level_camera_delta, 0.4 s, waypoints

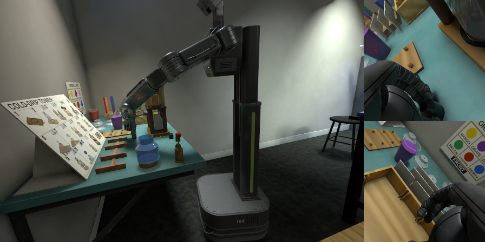R -234 79 1391, 0 100 0, -85 0 -52, 33, tips 13 17 104, 20 62 105, 6 62 105, -8 34 55, -18 33 50. L -288 272 876, -1 100 0, 36 0 -93, 20, tips 13 -20 105, 20 -53 106, 5 -53 106, -8 -33 55, -17 -33 50. Base. Camera 1032, -2 24 97, 100 7 0

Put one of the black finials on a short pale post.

R500500500500500500501t500500501i500500500m500500500r500500500l500500500 L499487500500500500482t502480494i499508497m500510495r500500497l500500498 B500500500
